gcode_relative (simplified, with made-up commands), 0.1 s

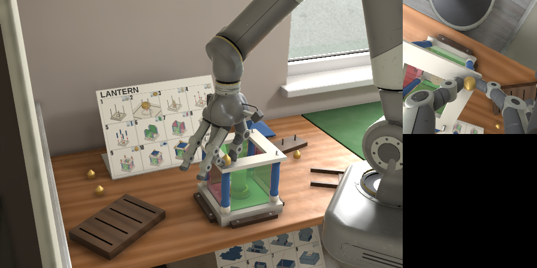R 458 -62 202, 0 0 -100, 33 94 0, 18, tips 0 -22 176, 30 116 163, 0 19 178, -30 115 164. Base. Camera 23 922 793, 41 -80 -44, -89 -45 -1

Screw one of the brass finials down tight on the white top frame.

G91 G1 X0.0 Y0.0 Z0.0 A0.0 B0.0 C-10.8 S3.1
M100 (index) 0.0 -2.4 0.6
M100 (ring) 0.0 -2.7 0.8
